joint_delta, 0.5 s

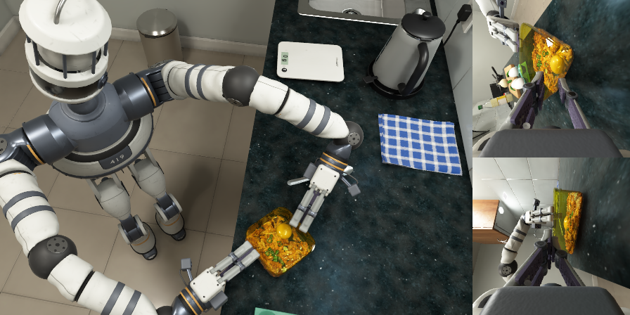R joints 110 3 55 42 39 -64 -22, 530 136 965, -8 100 0, 0 0 -100, 0. L joints 141 14 -34 62 70 -89 154, 540 291 957, 29 -73 -62, -29 55 -78, 25. Torso joints 409. Camera 693 -20 1766, -42 30 -86, 58 81 0

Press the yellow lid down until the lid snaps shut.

R495474501480498499507500 L491492515507512501518486 T499
